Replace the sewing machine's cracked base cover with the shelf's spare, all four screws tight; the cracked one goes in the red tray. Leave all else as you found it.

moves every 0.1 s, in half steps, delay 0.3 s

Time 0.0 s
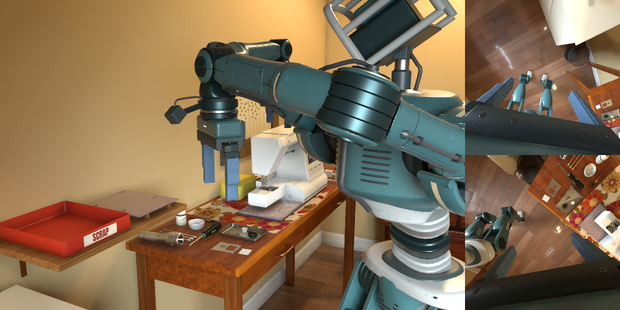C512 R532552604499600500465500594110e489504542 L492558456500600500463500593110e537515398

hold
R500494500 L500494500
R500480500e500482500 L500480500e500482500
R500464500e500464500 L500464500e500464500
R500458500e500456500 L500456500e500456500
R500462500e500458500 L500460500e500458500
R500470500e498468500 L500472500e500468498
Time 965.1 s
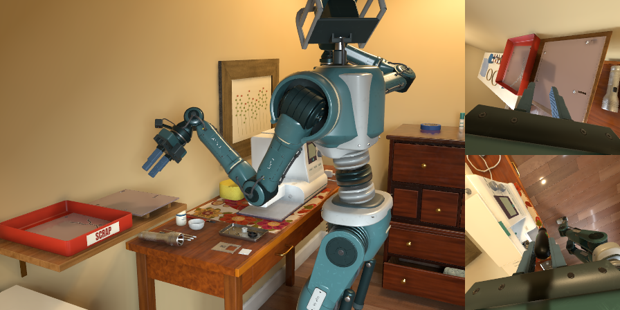C512 R590545719500600500573500432025e655524703 L433585599438565456530571563030e516594591

L512510563466500497500
L506520544470500505500
L500532526473500514500
L495544509476500518500
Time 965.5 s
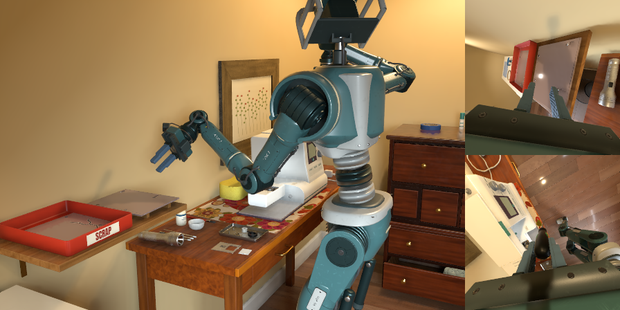C512 R590545719500600500573500432025e655524703 L436585616440552439532585542030e514587598

L493550495478500520500
L493548489482500518500
L493544489485500513500
L495538490
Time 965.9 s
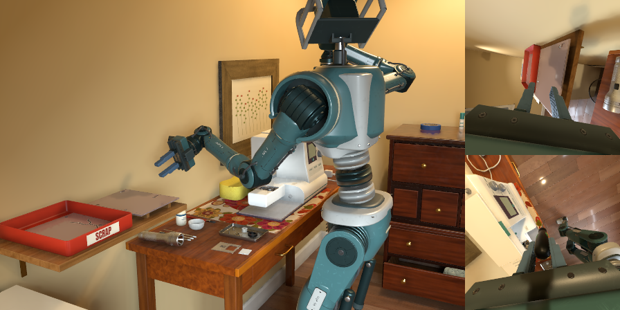C512 R590545719500600500573500432025e655524703 L436592620436532430521595523030e513588597

L495530490498502502500
L497518492
L498508496
hold
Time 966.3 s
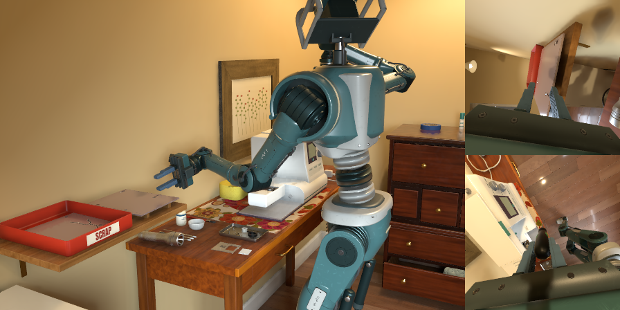C512 R590545719500600500573500432025e655524703 L435600618434520427513598515030e513589596

L500502500
hold
hold
hold
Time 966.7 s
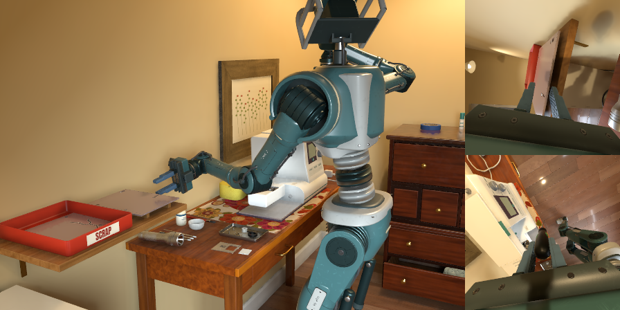C512 R590545719500600500573500432025e655524703 L434603617433520428513598515030e513590595

hold
L494504499
L488508495
L487508489
L491504487
L493502485
L493500485
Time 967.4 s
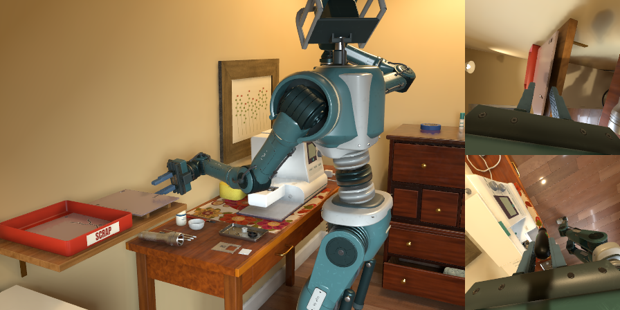C512 R590545719500600500573500432025e655524703 L433604616434520428513598515030e512590594

L492500483
L491500485498500500492
L493504493494498505500
L496506502491500509486
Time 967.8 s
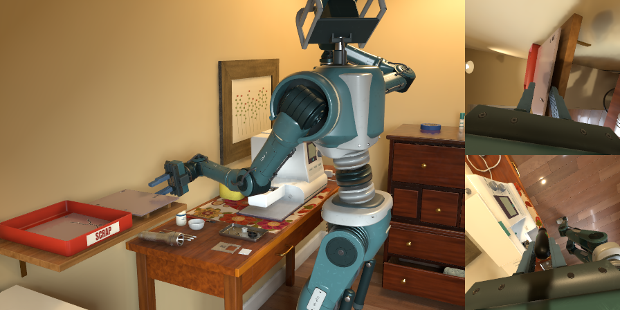C512 R590545719500600500573500432025e655524703 L431604613434520428513598515030e512592591

L499506506489500511500
L500506502487500513495
L500506502487500513500
L500506502487500511500
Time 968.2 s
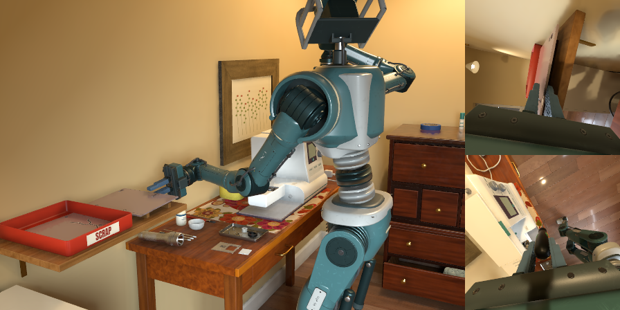C512 R590545719500600500573500432025e655524703 L430606612433512427508599509014e510591592

hold
hold
L500498500500500500500
L500500500500500500503
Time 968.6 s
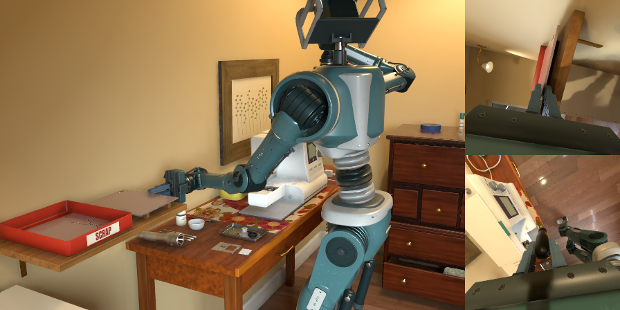C512 R590545719500600500573500432025e655524703 L430607612433500426500600500008e509589593

L500502500500500500503
hold
L500500500500500500497
L500500500500500500489
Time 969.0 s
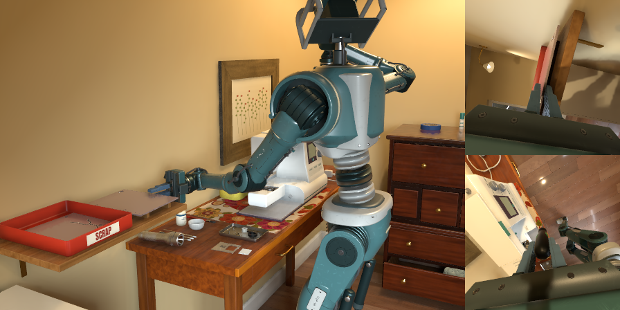C512 R590545719500600500573500432025e655524703 L430607612433500426500600500011e509589593

hold
hold
hold
hold
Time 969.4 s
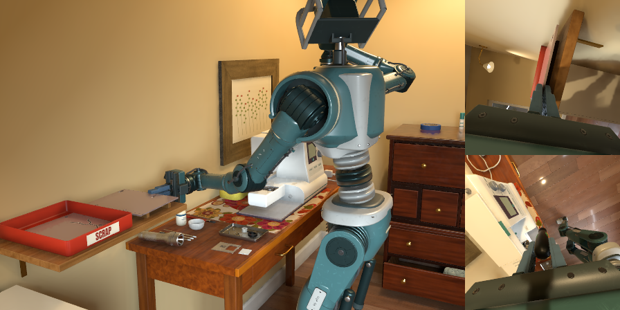C512 R590545719500600500573500432025e655524703 L430607612433500426500600500003e509589593

hold
L500494500
L500488500
L500482498
L502478498
L502474500
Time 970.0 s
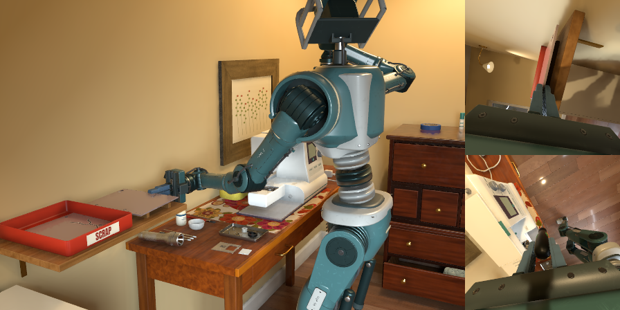C512 R590545719500600500573500432025e655524703 L430606612433501426500600501003e509589593

L500474500498500502500
L500482500
L500490498
hold
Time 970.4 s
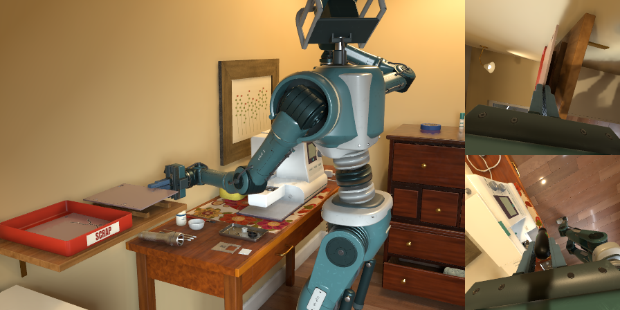C512 R590545719500600500573500432025e655524703 L430601612432500426500600501003e509590592

L500498500
hold
hold
hold
hold
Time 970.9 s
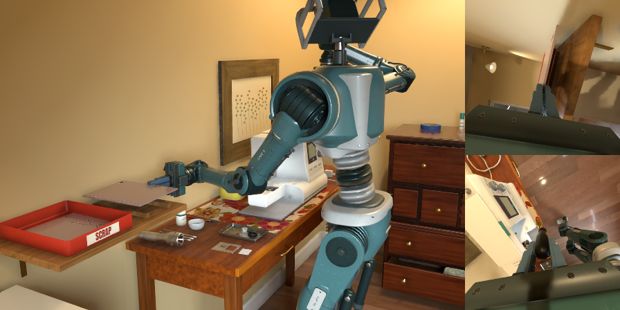C512 R590545719500600500573500432025e655524703 L430599612433500426500600500003e509590591

L502498500
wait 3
B496499500
B484495501
B470490501
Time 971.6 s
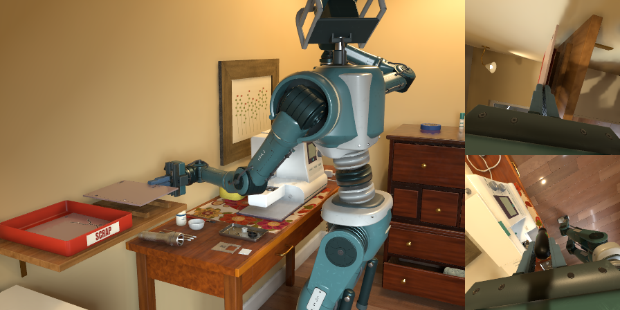C512 R590545719500600500573500432025e655524703 L430599612433500426500600500003e509591591

B458485502
B452483502
B453484502
B461487502
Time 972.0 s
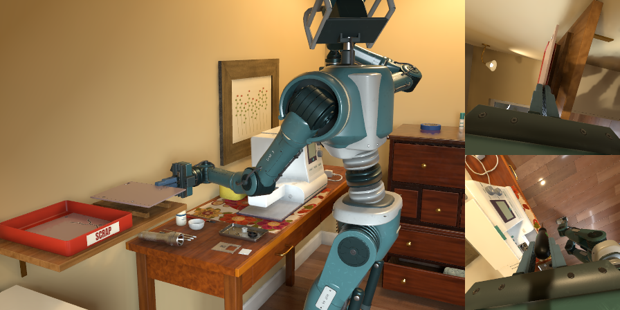C512 R601545716500600500573500432025e666524701 L442599610433500426500600500003e521590589

B475492501
B491496500
B499497500
B497493500
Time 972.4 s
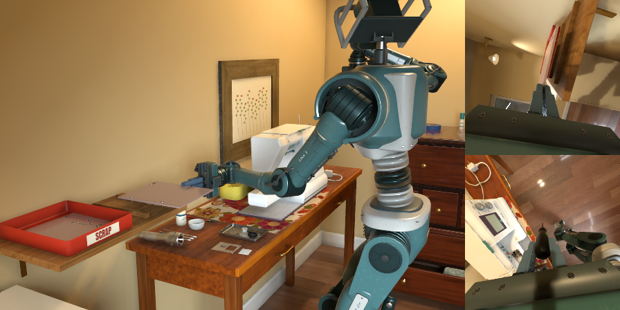C512 R619545713499600500573501432025e684524698 L460599605433500426499600500003e539591585

B492487500
B489481500
B486476500
B483472500
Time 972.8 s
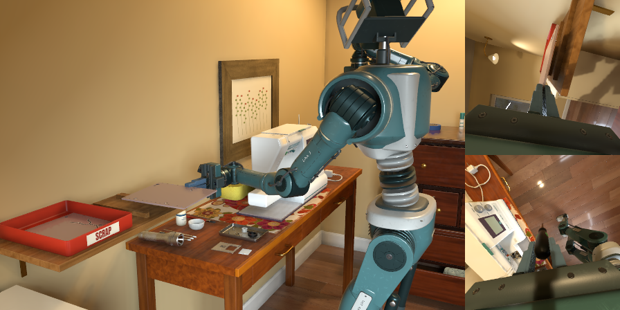C512 R621545715500600500573500432025e686524700 L462600607433500426500600500003e542590587

B481469500
B480466500
B479464500
B479464500
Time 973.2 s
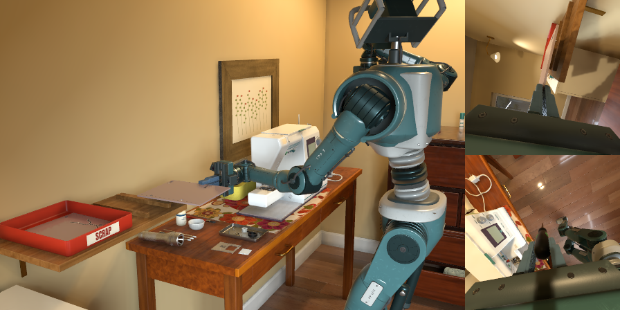C512 R633545722500600500573500432025e698524707 L474599614433500426500600500003e554591594

B479464500
B479465500
B480467500
B482469500
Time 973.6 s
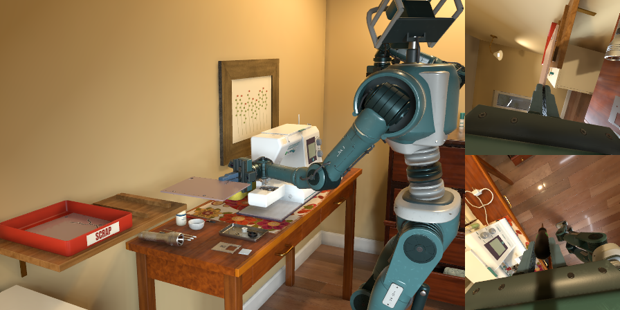C512 R649545731500600500573500432025e714524716 L490599624433500426500600500003e570591603

B484472500
B486476500
B489481500
B492486500
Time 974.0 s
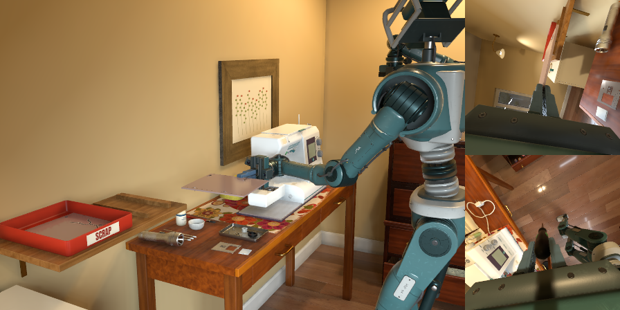C512 R663545739500600500573500432025e728524724 L504599632433500426500600500003e583591611

B495492500
hold
hold
hold
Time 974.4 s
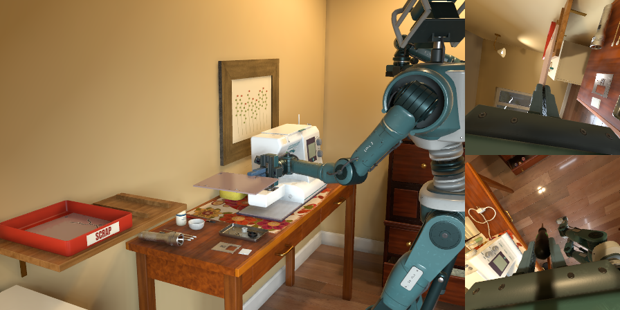C512 R669545743500600500573500432025e734524728 L511599636433500426500600500003e590591615

hold
hold
hold
hold
